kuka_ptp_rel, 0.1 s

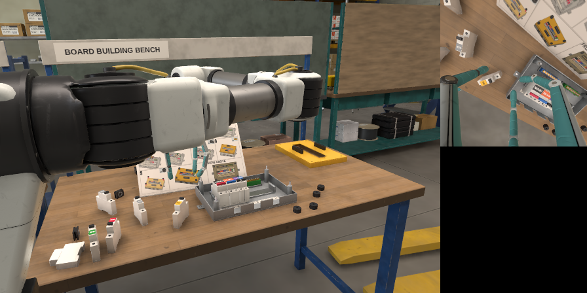R joints 85 75 -81 95 -92 93 -73, 483 -423 133, 1 0 -100, 5 -100 0, 65, tips 0 -72 199, 19 11 199, -20 11 200. Torso joints 380. Base. Camera -373 -204 497, 89 -33 -30, -35 -93 -3

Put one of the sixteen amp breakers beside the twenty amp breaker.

PTP_REL {A1 -0.39, A2 -1.59, A3 0.14, A4 0.78, A5 -0.28, A6 -0.12, A7 -6.72}
GRIP(65.1)
